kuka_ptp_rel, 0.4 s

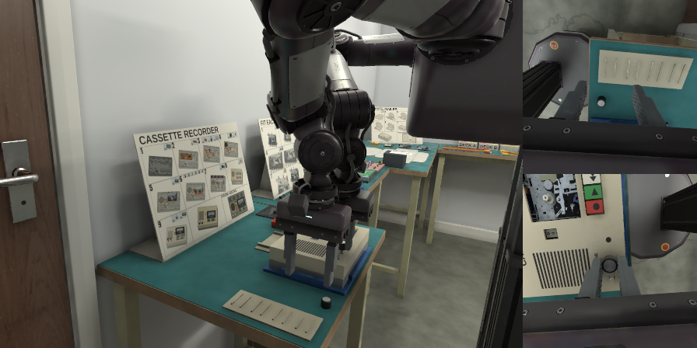R joints 89 -19 -117 101 -73 -1 120, 233 69 870, 0 -18 -98, -100 1 0, 19. L joints 90 75 -125 141 -66 -27 60, 237 254 887, 0 0 -100, 100 0 0, 57. Torso joints 789. Base. Camera 63 758 1183, 46 -86 -24, -88 -48 3

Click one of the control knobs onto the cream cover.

R: PTP_REL {A1 0.00, A2 0.34, A3 -0.08, A4 0.36, A5 0.04, A6 -0.17, A7 0.01}
R: GRIP(0.3)
L: PTP_REL {A1 -0.22, A2 -0.70, A3 0.07, A4 -0.11, A5 0.11, A6 -0.10, A7 0.56}
